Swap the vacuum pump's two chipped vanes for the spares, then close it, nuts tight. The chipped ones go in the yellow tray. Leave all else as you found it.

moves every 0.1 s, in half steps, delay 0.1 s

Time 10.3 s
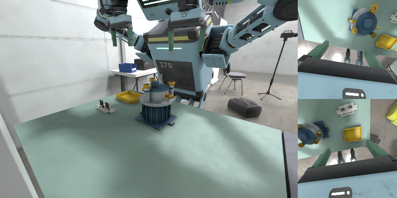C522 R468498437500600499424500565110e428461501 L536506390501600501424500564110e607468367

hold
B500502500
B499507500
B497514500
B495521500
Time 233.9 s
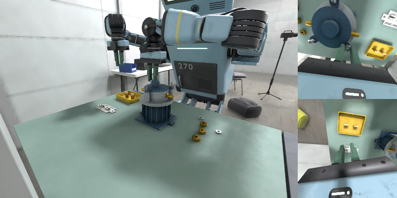C522 R460524447500600500592500461018e447481522 L505540404499600500423499564019e570491363

L500508500
L500500500
hold
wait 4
L500500500500500500512
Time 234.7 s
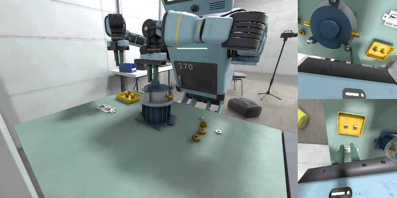C522 R460524447500600500592500461018e447481522 L505540404499600500423499564019e570491363

hold
hold
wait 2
L500492500
L500480500
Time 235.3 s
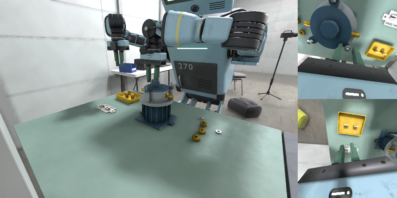C522 R460524447500600500592500461018e447481522 L505540404499600500423499564031e570491363

L504464497
L512450490
L532452476501500498500
L557470457
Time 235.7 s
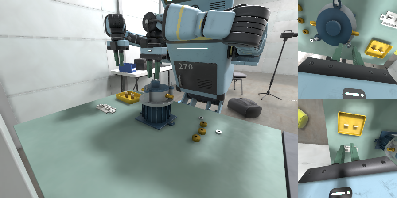C522 R460524447500600500592500461018e447481522 L507532403499600500423499564031e573487361

L575488444
L584498435e589504448
L587502434498500499500e595500454
L587502434
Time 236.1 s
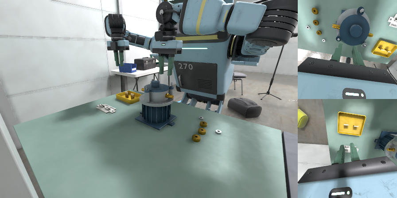C522 R460524447500600500592500461018e447481522 L526529388499600500423499564031e592487350

L587504434
L587506434
L583512437
L578522443
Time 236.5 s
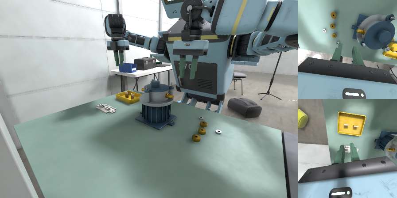C522 R460524447500600500592500461018e447481522 L545531374500600500423500564031e614491344

L570538450e590520494
L562554457
L554572464
L547586472
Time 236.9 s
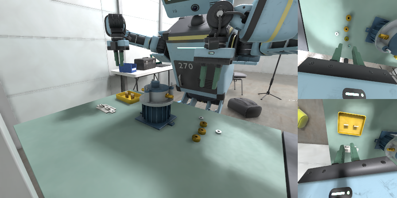C522 R460524447500600500592500461018e447481522 L559542365500600500423500564031e632497344

L540592478
L537592480
L528582485
L518568491
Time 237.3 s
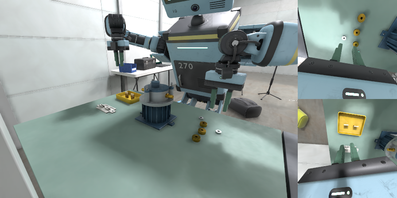C522 R460524447500600500592500461018e447481522 L567561361500600500424500564031e642506345

L509552496
L504538497
L501522498e503502499
L500510500
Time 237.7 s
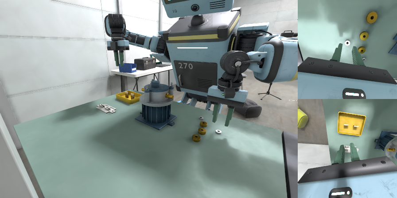C522 R460524447500600500592500461018e447481522 L568570360501600500424500565031e643509346

hold
hold
hold
hold
hold
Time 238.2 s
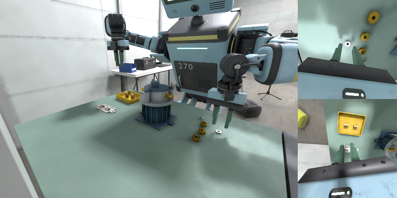C522 R460524447500600500592500461018e447481522 L568570361500600500424500564031e643509346

L498508499
L497518501
L499528502
L500532500
L500530500501500503500
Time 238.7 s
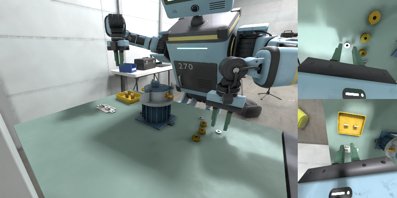C522 R460524447500600500592500461018e447481522 L568575361501600500424500564031e642511346

L500522500
L500512500500500500500
hold
L500500500
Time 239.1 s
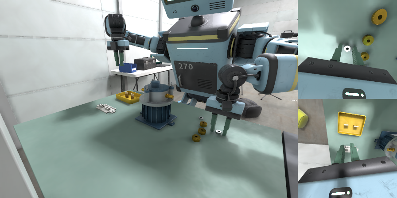C522 R460524447500600500592500461018e447481522 L568579361500600500424500565031e642512346

L500500500500500500483
hold
hold
hold
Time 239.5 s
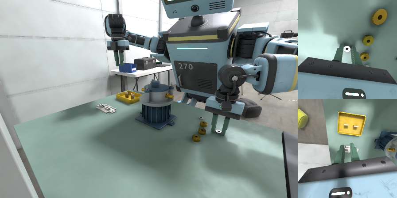C522 R460524447500600500592500461018e447481522 L568579361500600500424500565019e642512346

hold
L500500500500500500494
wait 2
L500488500
L500472500
L500446500
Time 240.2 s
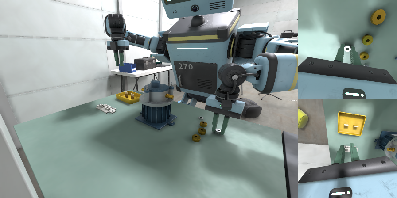C522 R460524447500600500592500461018e447481522 L568576361500600500424500565019e643511346

L499426502
L490408506e487458494
L480400513
L470398516
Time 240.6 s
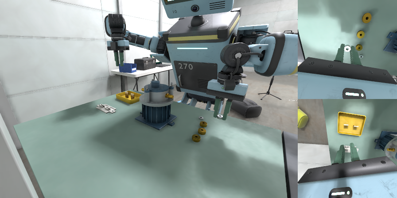C522 R460524447500600500592500461018e447481522 L565554362499600500424499564019e641503345

L462402519
L453410521
L446418522e433454496
L436434521
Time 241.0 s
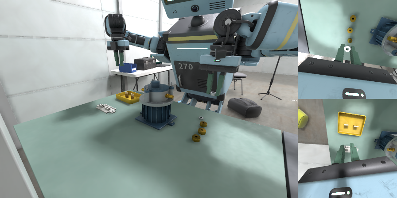C522 R460524447500600500592500461018e447481522 L555537366500600500424499564019e628495343

L425450521
L413468521
L404478521
L398490521
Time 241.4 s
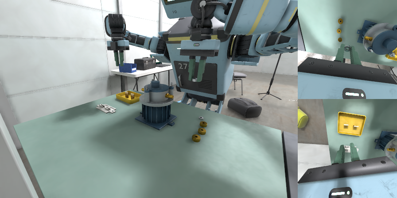C522 R460524447500600500592500461018e447481522 L534529371500600501423500564019e608490345

L392496520
L389498521
L392500520e405490542
L399500519e414488546
